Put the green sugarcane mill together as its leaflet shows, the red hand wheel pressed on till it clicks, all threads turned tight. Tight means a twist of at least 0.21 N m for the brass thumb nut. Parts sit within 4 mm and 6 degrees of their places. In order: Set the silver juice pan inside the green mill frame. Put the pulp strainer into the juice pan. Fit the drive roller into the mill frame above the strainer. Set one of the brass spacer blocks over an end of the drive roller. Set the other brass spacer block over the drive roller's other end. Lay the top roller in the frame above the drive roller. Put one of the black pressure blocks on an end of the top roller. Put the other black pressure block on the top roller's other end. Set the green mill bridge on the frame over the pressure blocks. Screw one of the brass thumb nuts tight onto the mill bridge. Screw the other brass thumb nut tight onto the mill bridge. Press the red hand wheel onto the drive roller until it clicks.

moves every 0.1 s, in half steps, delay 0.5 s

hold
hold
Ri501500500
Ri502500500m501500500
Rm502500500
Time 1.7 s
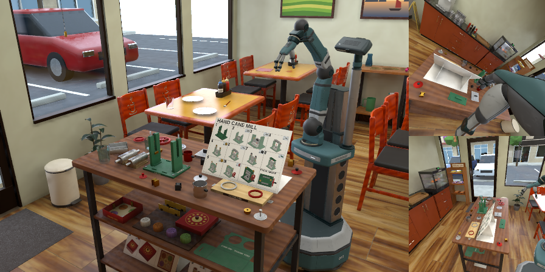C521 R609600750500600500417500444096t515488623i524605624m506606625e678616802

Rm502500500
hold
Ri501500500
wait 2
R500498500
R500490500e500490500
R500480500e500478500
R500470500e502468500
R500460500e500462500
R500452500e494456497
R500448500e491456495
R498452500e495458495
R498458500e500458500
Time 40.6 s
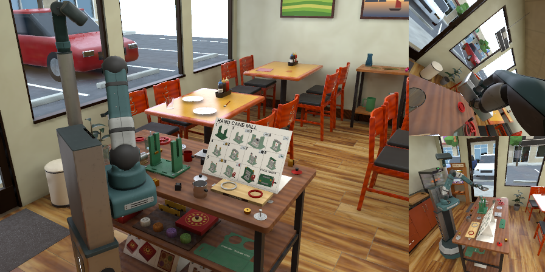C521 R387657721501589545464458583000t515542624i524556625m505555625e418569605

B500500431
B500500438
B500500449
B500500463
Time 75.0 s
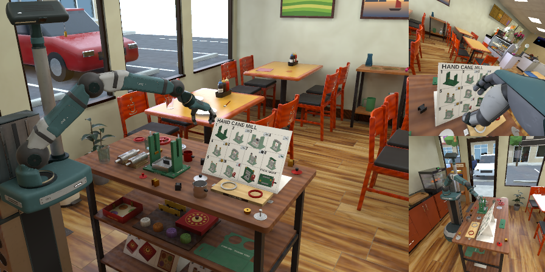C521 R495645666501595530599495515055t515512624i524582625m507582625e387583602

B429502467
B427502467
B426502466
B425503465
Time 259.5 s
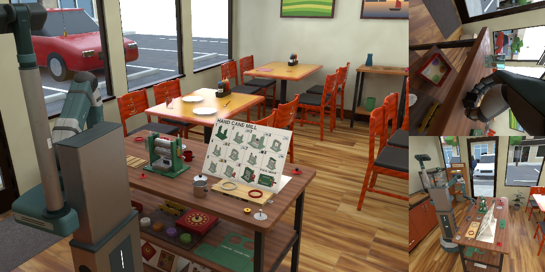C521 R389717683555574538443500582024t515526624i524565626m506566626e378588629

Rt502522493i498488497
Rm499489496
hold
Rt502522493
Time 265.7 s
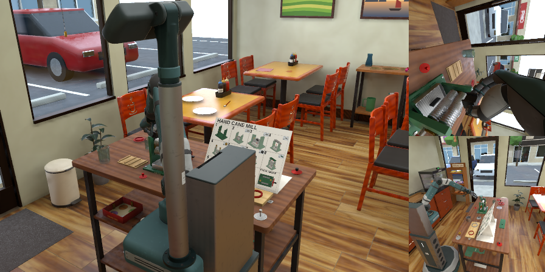C521 R445662672536574556416500554021t516527624i525563626m506564625e475576555

B488500498
hold
hold
hold
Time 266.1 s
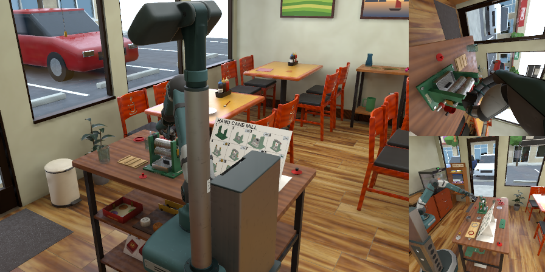C521 R463662664537574556417500555021t516527624i525563626m506564625e489576547

hold
hold
R496506518
R491512537
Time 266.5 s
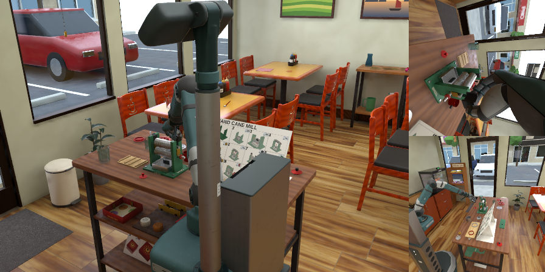C521 R467662662538574555417500556021t516527624i525563626m506564625e492576545

R488518563498502500500
R485522579
R486522577498502500500
R487520567t502523493m500491497
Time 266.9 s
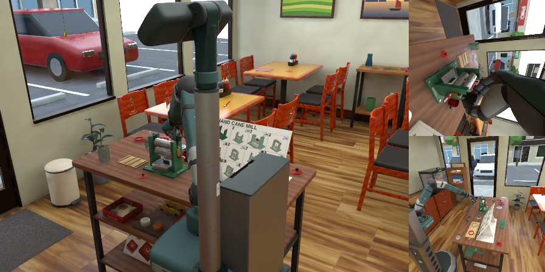C521 R467662662538574555417500556021t516527624i525563626m506564625e492577546

R489514555500500500500
R490512545500500500500
R492508527
R496504514
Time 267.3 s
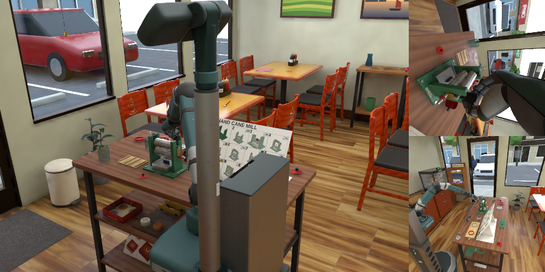C521 R464666676538575554417501556021t516527624i525563626m506564625e489589557

hold
hold
hold
R500500500
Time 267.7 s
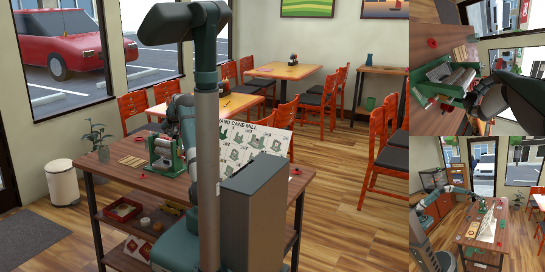C521 R462669687538576553418502557021t515528624i525563626m507564626e488599564

R502502502
hold
R502502502
R500502500
R500506500
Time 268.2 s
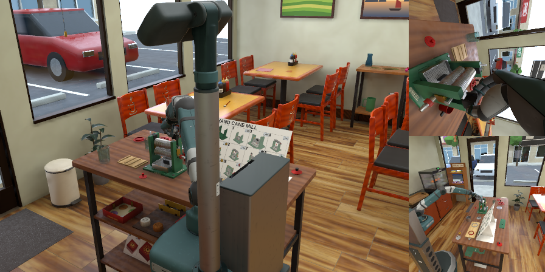C521 R462670688538576553418502557021t515528624i525563626m507564626e487600565

R500510500
R500510500
R500508500
R500508500
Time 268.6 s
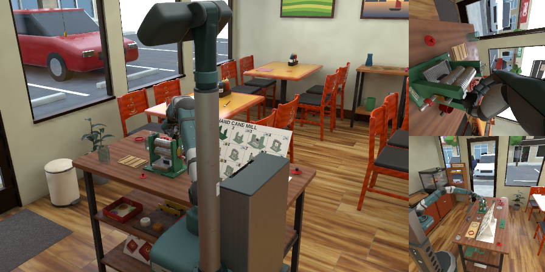C521 R462670689538576553418502557021t515528624i525563626m507564626e488601565

R500506500
hold
hold
R500502498502502502500
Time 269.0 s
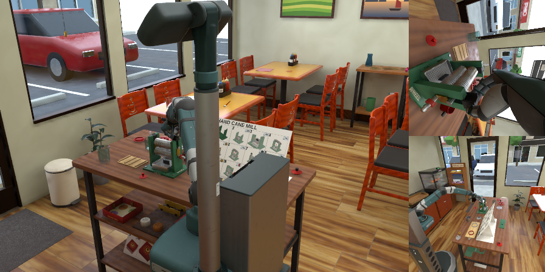C521 R462672689538576553418502557021t515528624i525563626m507564626e487601565

R503506496
R503510494
R503510496t504522492m499490496
R503512496
R503512496
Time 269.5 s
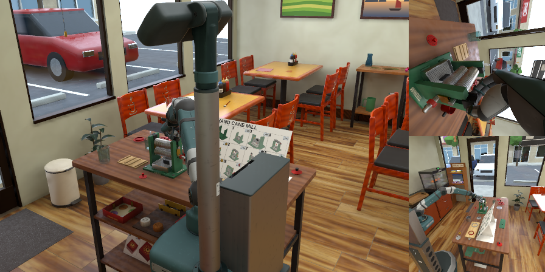C521 R462673689538576553418502557021t515528624i525563626m507564626e487602566

R502512498
R502514498
hold
hold
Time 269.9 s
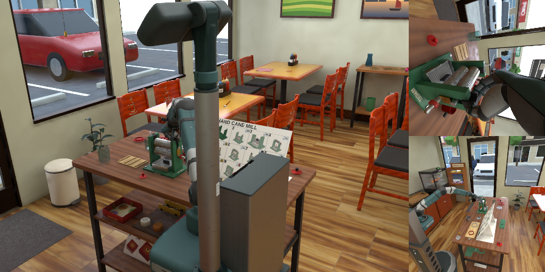C521 R463675688538575554418500558021t515528624i525563626m507564626e488601565

hold
R500500500500500500500
hold
hold
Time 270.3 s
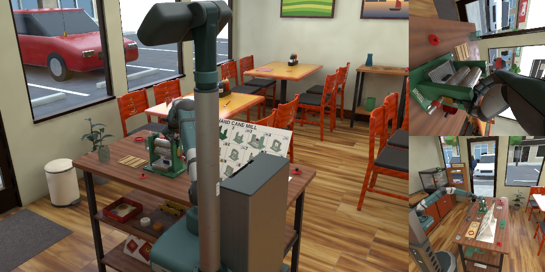C521 R463676688538575554418500558021t515528624i524563626m507564626e487602566

hold
R500500500
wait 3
Rt503516495i498491497m499493497
Rt501505499i499497499m500498499
Rt500499500i500501500m500501500
Rt500497500i501504500m500504500
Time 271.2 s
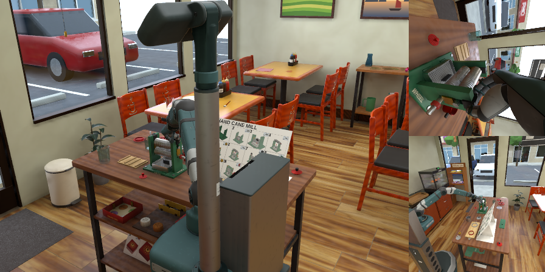C521 R463676688538575554418500557021t515528624i524563625m507564625e487602566

Rt500496500i501507500m500507500
Rt500493500i500510500m500509500
Rt500496500i499510500m500506500
Rt500498500i499508500
Ri499504500
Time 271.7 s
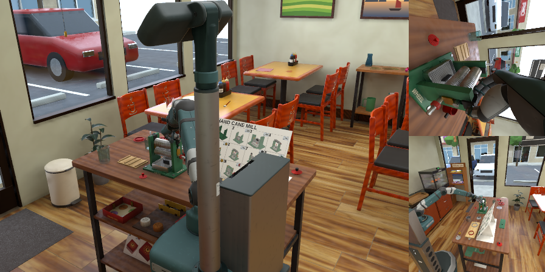C521 R462676688538575554418500557025t515525624i524564625m506566625e487602566

Ri500499500m500499500
Ri500497500
hold
Ri500498500
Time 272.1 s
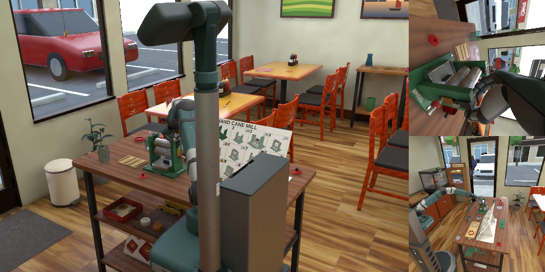C521 R462676688538575554418500557039t515520624i524575625m506573625e487602566

R500496500
R502488498
R504476497498502500500t500504500i500496500m500497500
R505464495t501505500i500498500m500497499
R504460488t500504500i500497500m500497500
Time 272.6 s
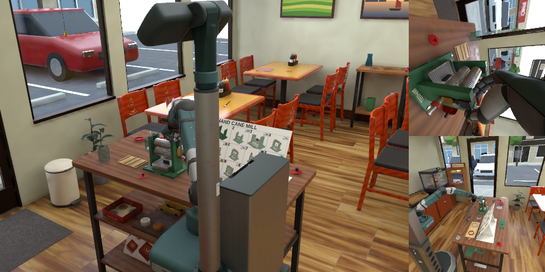C521 R462676688538575554418500558038t515520624i524574625m506573625e487602566

R505468476500500500500t500506499i500497499m500496499
R507482463t501514497i499492499m500492498
R510492457t500504500i500498500m500498500
R512498453t500496501i500502501m500503501
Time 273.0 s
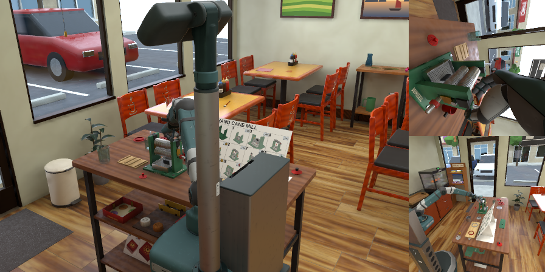C521 R463673688538576553418500558034t515522624i524571625m506571625e488600565

R516502444i501504501
R525504433498502502500
R546510429496508503500
R565520436493514505500
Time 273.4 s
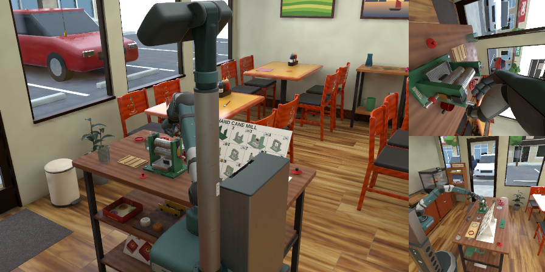C521 R464667682538576553418500558019t516532623i523566624m506565624e489591559

R577528456491518507500
R580530476491520509500
R578528488491522509500
R576528490491520507500
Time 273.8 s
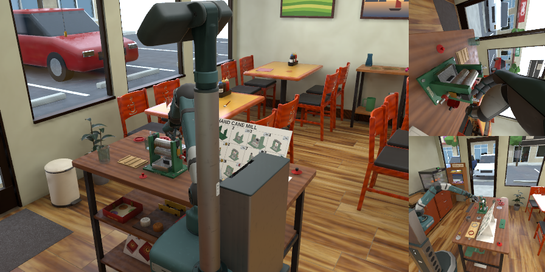C521 R468668669538576553419500559029t515525624i524569625m506569625e492581551

R574528490491520507500
R574526490493520507500
R574526490493520507500
R574526490493520507500
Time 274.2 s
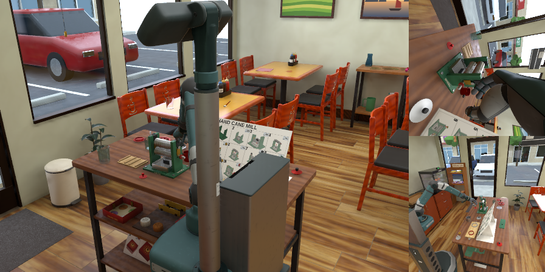C521 R484673660540581543428499569029t515525624i524569626m506569625e497578549

R572526491495520507500
R566526491495520507500
R554522491495516507500
R539514493497512504500
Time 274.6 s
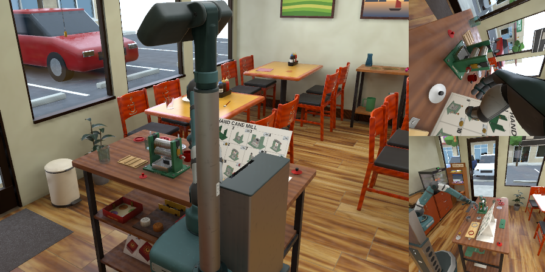C521 R499679658541585532439499579029t515525624i524569626m506569625e503579550

R523506497498506502500
R512502500
hold
hold
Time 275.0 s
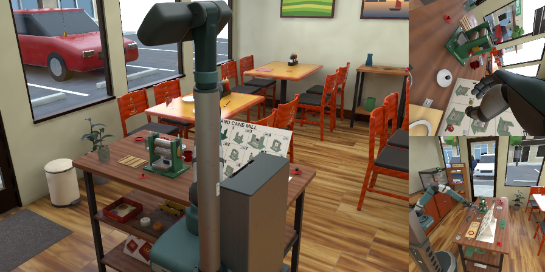C521 R513685655540589523451500587029t515525624i524569626m506569625e508581552

hold
B500500498
B500500495
B500500494
